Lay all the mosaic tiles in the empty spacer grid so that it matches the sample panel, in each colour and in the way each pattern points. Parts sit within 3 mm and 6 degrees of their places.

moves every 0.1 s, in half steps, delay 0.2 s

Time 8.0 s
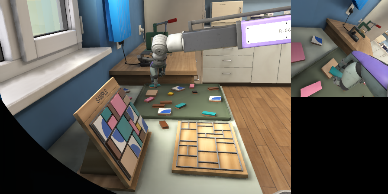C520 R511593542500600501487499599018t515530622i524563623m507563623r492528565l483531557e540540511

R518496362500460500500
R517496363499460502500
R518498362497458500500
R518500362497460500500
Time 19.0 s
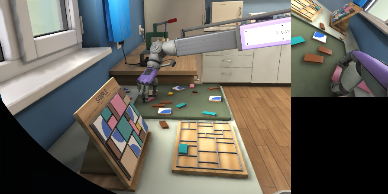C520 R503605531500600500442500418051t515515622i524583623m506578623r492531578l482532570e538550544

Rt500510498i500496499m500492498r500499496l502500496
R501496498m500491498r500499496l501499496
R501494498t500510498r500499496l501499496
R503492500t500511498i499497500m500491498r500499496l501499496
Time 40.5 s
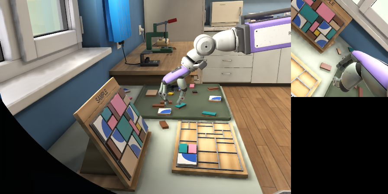C520 R525589474500600499400500506029t516526622i523571623m506569623r491531577l482532569e578535478

R505508591502498501500l500501501
R505512577
R505512559503498500500
R502512536
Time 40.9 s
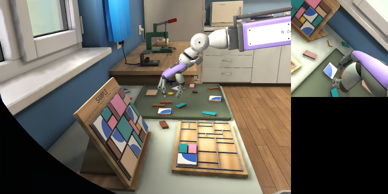C520 R526590498500600499400500504033t515524622i524572623m507572623r491531578l482532570e578536495

R502510518
R501506506500500500500
hold
hold
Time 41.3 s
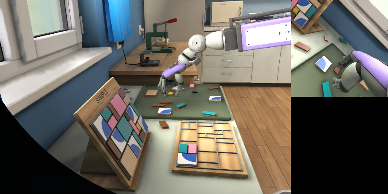C520 R526593507500600500400500503033t515524622i524572623m507572623r491531578l481532571e577539502

R502498501
hold
B498497500
B492489500
B483478500
B474467500
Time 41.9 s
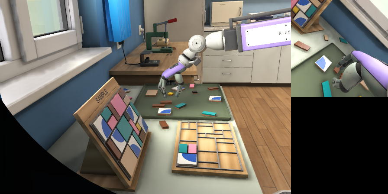C520 R526593507500600500400500503033t515524622i524572623m507572623r491531578l481532571e578539503

B468459500
B464454500
B462452501
B462452501
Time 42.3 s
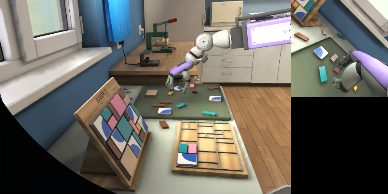C520 R535593517500600500400500503033t515524622i524572623m507572623r491531578l481532571e588539515

B466456500
B473464500
B481474500
B489486500
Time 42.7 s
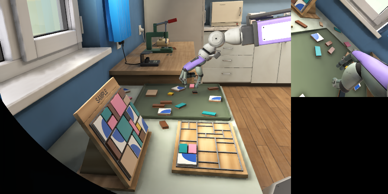C520 R553593537500600500400500503033t515524622i524572623m507572623r491531578l481532571e604539533

hold
hold
hold
hold
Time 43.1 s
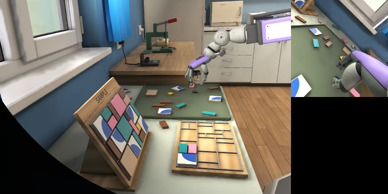C520 R559593544500600500400500503033t515524622i524572623m507572623r491531578l481532571e610539539

R502500504
R501504513
R501508523
R502518536500498500500
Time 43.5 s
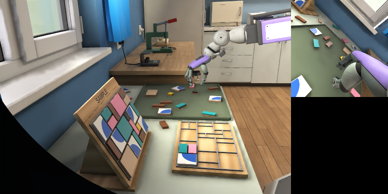C520 R559593544500600500400500503033t515524622i524572623m507572623r491531578l481532571e610539539

R500526542
R500524534
R500516517
R503506507502500501500
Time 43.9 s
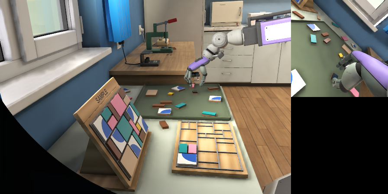C520 R559597550500600500400501502033t515524622i524572623m507572623r491531578l481532571e609542545

hold
hold
hold
hold
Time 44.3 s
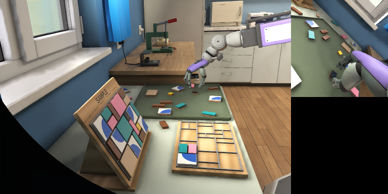C520 R559599552500600500400500502033t515524622i524572623m507572623r491531578l481532571e609544547

hold
R500516500
R500530497
R501530498
R502520501
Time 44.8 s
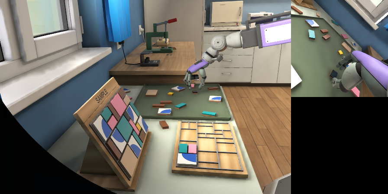C520 R559601552500600500400500502033t515524622i524572623m507572623r491531578l481532571e609545547

R502510501
hold
hold
Rt500503500i500495500m500497500
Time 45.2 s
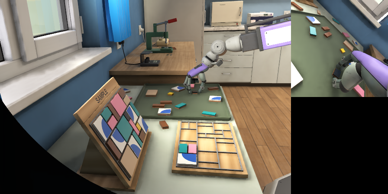C520 R559605552500600500400500502033t515524622i524572623m507572623r491531578l481532571e609549547

Rt500507500i500494500m500493500
Rt500510500i500493500m500490500
Rt500505500i500493499m500495500
Rt500501500m500498500
Rt500504499i500497500m500498499r500500499l501500500
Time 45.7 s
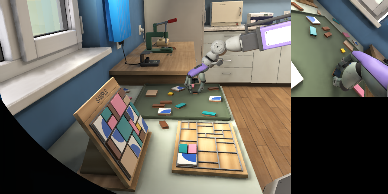C520 R559605552500600500400500502022t515529622i524566623m507565623r491531578l481532571e609549547

Rt501509497i499496499m499496498r500499496l501499497
Rt501513496i499494499m499494498l502499496
Rr500499496
R500498500i499493499m500494498r500499496l502500496
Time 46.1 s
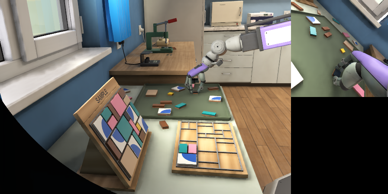C520 R559605552500600500400500502020t515529622i524564623m507564623r491531578l482532570e609549547

Rr500499496l502499496
R500496500t502513496r500499496l501499496
R502494501r500499496l501499496
R502492501
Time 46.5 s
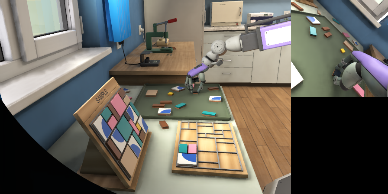C520 R558605552500600500400500502018t515530622i524563623m506564623r492530573l483531564e609549547

R502486501r500499496l501500497
R500478500r500499496
R500472500
R500470500r500500496l500501499
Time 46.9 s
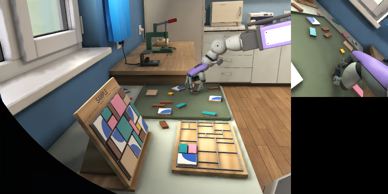C520 R559604552500600500400500502018t515530622i524563623m506564623r492529569l484530560e609547547

R502476501
R502486501
hold
hold
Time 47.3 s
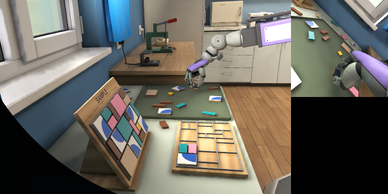C520 R558598552500600500400500502018t515530622i524563623m506564623r492528566l483531557e609543546

hold
hold
hold
R501500498
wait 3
R500490490
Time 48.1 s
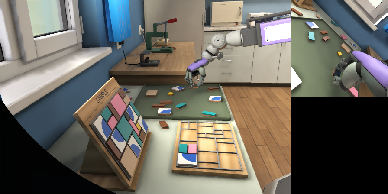C520 R558598552500600500400500502018t515530622i524563623m506564623r492528565l483531557e609543546

R499484477
R496482456
R493484437499502502500
R490486417499504502500
R489488404500504500500
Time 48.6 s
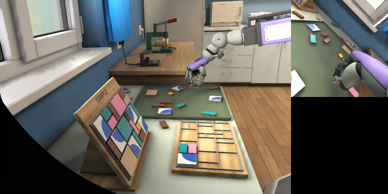C520 R558596547500600500400500502018t515530622i524563623m506564623r492528565l483531557e609541542

R487490396
R486492390498504499500
R486494388
R487494386499504502500
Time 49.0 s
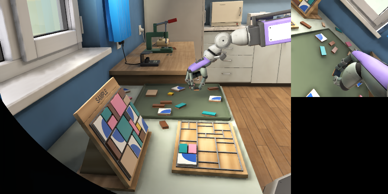C520 R556593528500600501400500504018t515530622i524563623m506564623r492528565l483531557e608539526

R487496389499504502500
R487498386
R486500383498504499500
R486500380
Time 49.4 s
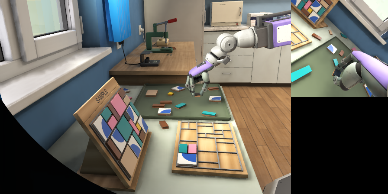C520 R553592504500600500400500508018t515530622i524563623m506564623r492528565l483531557e606538506

R484502376499504502500
R485504375499504502500
R484506372498504499500
R485508375498504499500
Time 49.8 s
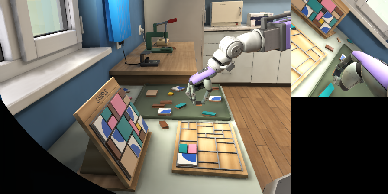C520 R550593479500600500401500510018t515530622i524563623m506564623r492528565l483531557e602539485

R485510385
R489512397499502502500
R491514418497502500500
R494516439497502500500
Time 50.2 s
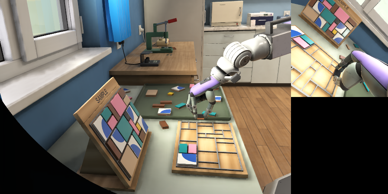C520 R547595453500600501401500513018t515530622i524563623m506564623r492528565l483531557e598541463

R497514466
R499510484
R501504496
hold
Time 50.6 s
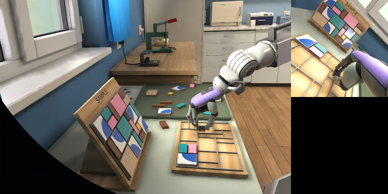C520 R545598439500600500401500515018t515530622i524563623m506564623r492528565l483531557e595544450

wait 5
R500498503
hold
hold
hold
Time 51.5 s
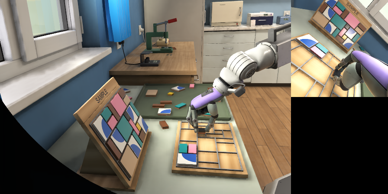C520 R545599438500600500401500515018t515530622i524563623m506564623r492528565l483531557e595545450

R500496503500502500500
hold
R500498503
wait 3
R504504501513500509500
R506512499522500518500
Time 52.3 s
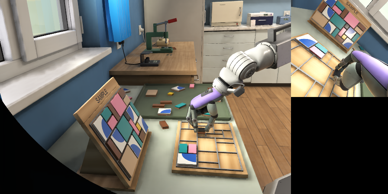C520 R545599439500600500401500515018t515530622i524563623m506564623r492528565l483531557e595545450

R504512498517498514500
R502508501
R503502500
R504500498498500499500
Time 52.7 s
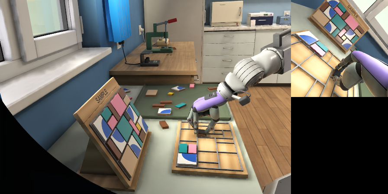C520 R545601439492599510402491515018t515530622i524563623m506564623r492528565l483531557e599548446

R502502501489502492500
R498502506479502485500
R497500508482500487500
Rt502510497i499496499m500495498l501500500
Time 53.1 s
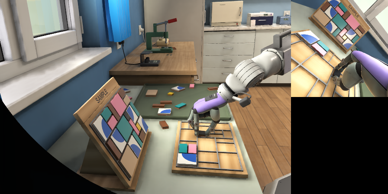C520 R546602438494600507401493515018t515530622i524563623m506564623r492528565l483531557e598549447

Rt501503499i500499500m500499500r500500499l501500500
Rt499500500i500501500m500501500r500500501l500500501
Rt499500500r500500501l500500501
Rt499500500i500501500m500502500r500500499
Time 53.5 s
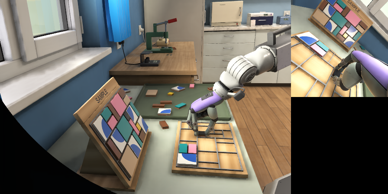C520 R545602439500600499401500515019t515529622i523564623m506563623r492528565l484531557e595547450

Rt500499500i500501500r500500499
Rt500497499i500504500m500504500
Rt500496499i500505500m500505500
Rt500497500m500503500
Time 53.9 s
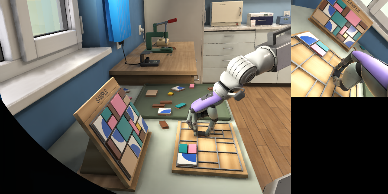C520 R545602439500600499401500515022t514528622i524565623m506565623r492528566l483531557e595547450

Rt501500500r500500503l500500502
Rr500500504l500499505
Rr499502508l499501509
Ri500499500l500500505
